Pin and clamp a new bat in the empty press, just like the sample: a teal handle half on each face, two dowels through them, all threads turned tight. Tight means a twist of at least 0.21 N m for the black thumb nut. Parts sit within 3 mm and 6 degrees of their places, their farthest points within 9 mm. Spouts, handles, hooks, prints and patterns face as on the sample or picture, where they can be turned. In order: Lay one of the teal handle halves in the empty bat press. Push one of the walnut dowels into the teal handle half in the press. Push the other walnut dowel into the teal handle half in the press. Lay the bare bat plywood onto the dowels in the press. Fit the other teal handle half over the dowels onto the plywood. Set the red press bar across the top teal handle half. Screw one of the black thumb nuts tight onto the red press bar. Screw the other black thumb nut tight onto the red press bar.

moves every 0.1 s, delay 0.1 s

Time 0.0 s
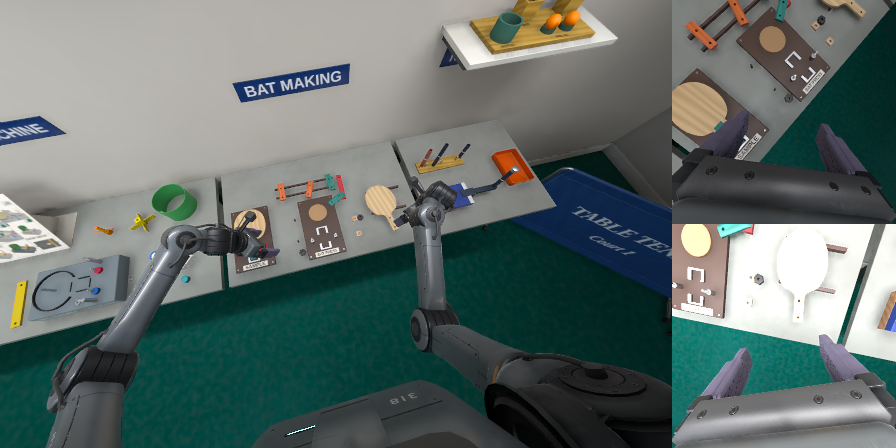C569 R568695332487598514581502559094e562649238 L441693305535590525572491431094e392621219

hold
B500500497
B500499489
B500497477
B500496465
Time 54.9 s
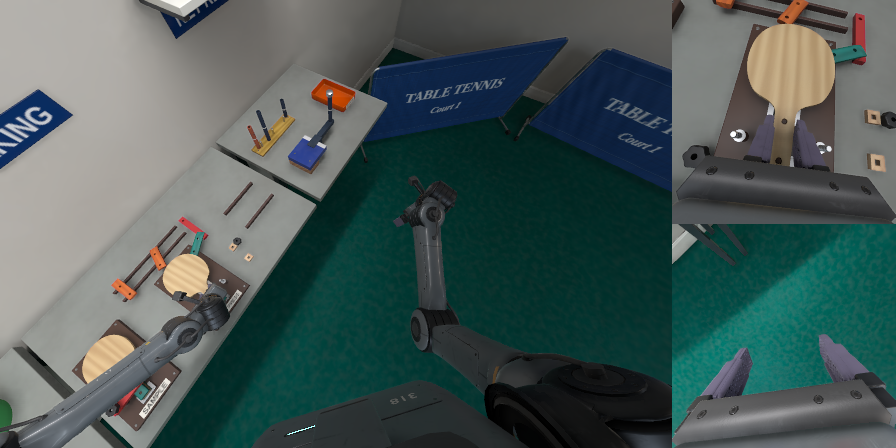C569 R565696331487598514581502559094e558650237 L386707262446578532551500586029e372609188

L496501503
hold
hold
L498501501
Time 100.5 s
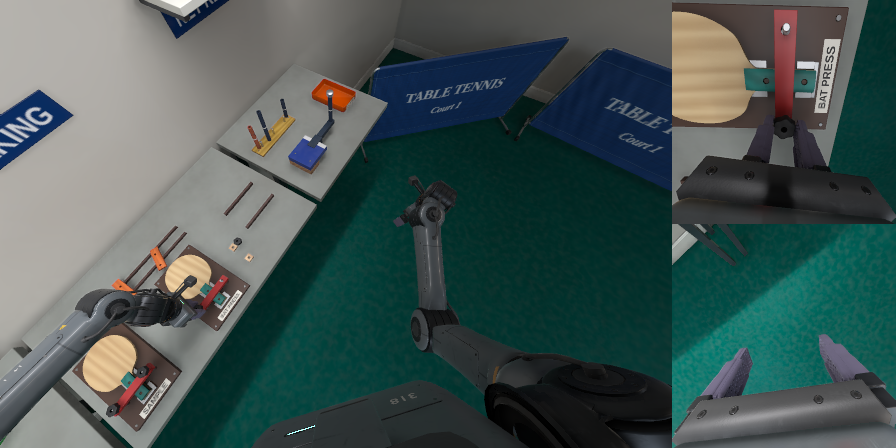C569 R565696331487598514581502559094e559650237 L384702248500600500571500429030e366594187

L502501500500541500500
L502501500500533500500
L502501500500519500500
L500501500500504500500
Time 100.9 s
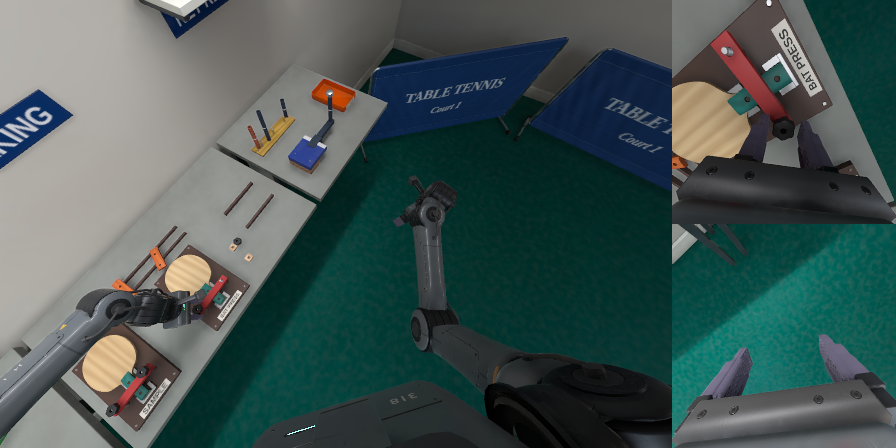C569 R565696331487598514581502559094e559650237 L384702248500600500523500403042e366593188

L499500500500486500500e499497502
L499500499500470500500
L500499500500458500500
L500500500500451500500
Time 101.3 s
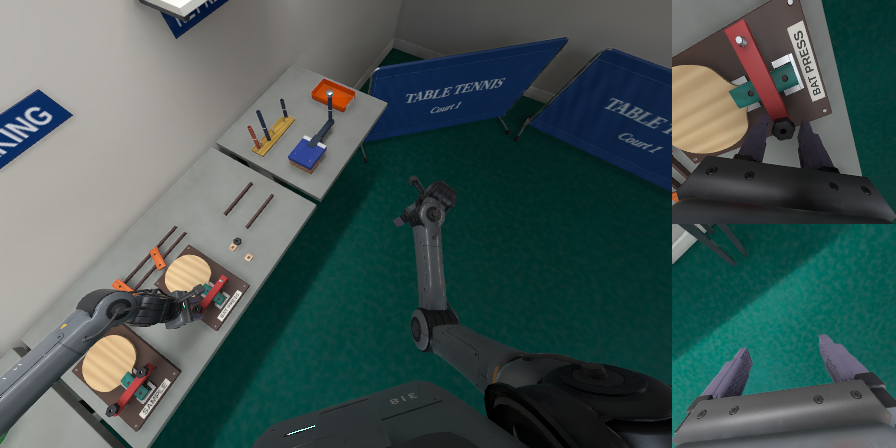C569 R565696331487598514581502559094e559650237 L384702247500600500550500414042e366592188

L500500500500448500500
L500500500500448500500
L500500500500448500500
L500500500500448500500
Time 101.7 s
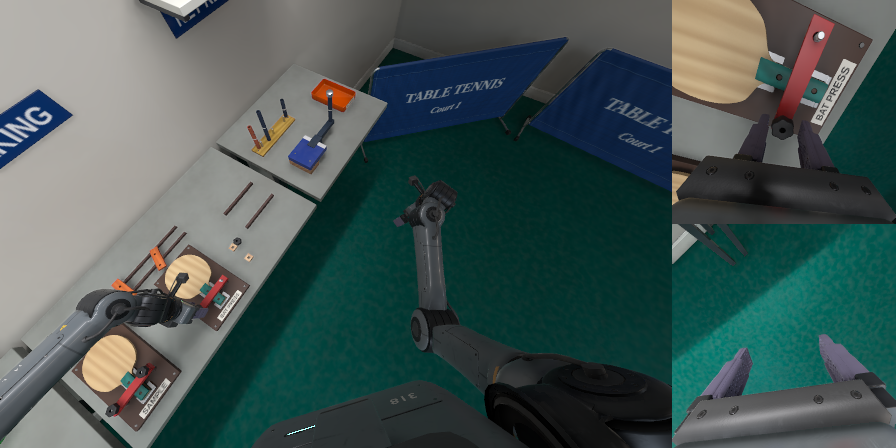C569 R565696331487598514581502559094e559650237 L384702248500600500597500474042e366594187

L500500500500448500500
L500500500500448500500
L500500500500448500500
L500500500500448500500
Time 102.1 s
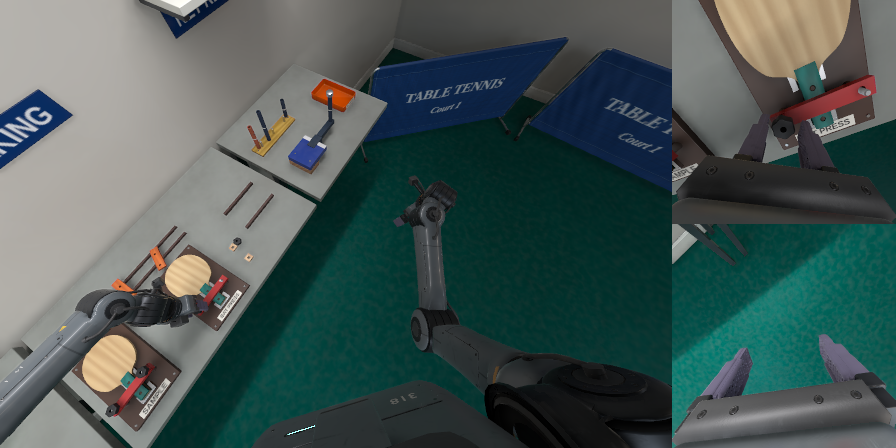C569 R565696331487598514581502559094e559650237 L384702247500600500586500551042e366595186

L500500500500447500500
L500500500500447500500
L500500500500448500500
L500500501500448500500
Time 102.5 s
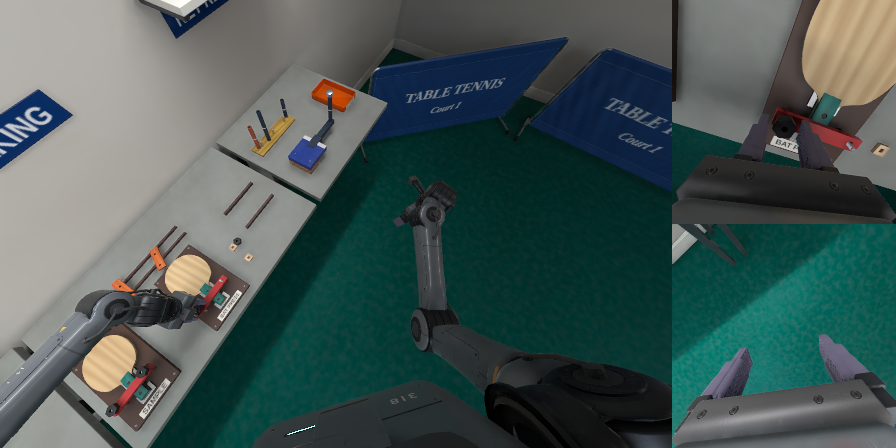C569 R565696331487598514581502559094e559650237 L384702248500600500524500597042e367596185

L500500500500448500500
L500500500500448500500
L500500499500448500500
L500500500500448500500
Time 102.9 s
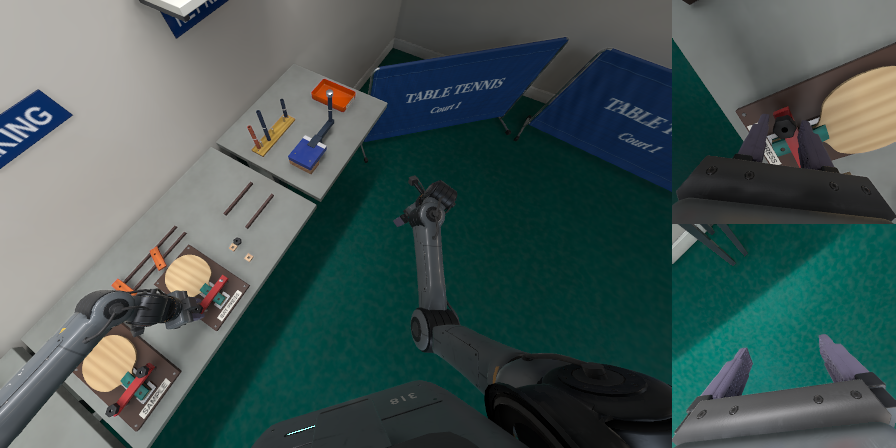C569 R565696331487598514581502559094e559650237 L384702248500600500447500585042e367598185

L501500500500448500500
L500500501500448500500
L500501500500448499500
L500500500500448500500e501502500
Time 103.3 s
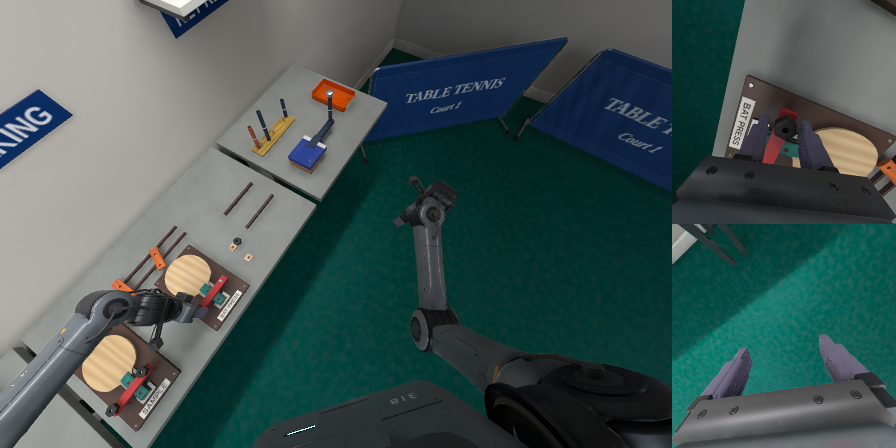C569 R565696331487598514581502559094e559650237 L384702248500600500402500522042e368600184

L500500499500448500500
L500500500500448500500
L500500500500448500500
L500500501500449500460
